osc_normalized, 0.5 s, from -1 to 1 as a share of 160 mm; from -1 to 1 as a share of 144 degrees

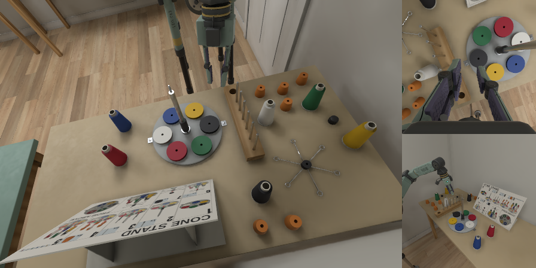R 648 -40 249, 27 -11 -96, -37 -93 0, 27. Base. Camera 1045 -108 646, -50 -2 -87, 18 97 -13

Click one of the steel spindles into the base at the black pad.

[0.120, 0.440, -0.407, -0.009, -0.049, 0.130, 0.61, 0.000, 0.000, 0.000]
